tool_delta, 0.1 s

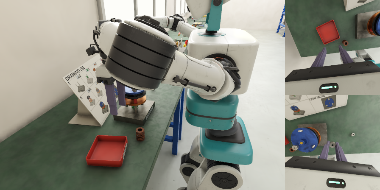R -9 346 964, 1 100 0, 53 -1 85, 25. L -102 328 537, 0 100 0, 35 0 94, 54. Base. Camera 1394, -2 47 88, 100 5 0

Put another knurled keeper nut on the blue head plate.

R511449491501500453476 L500500500500500500500 B500500500
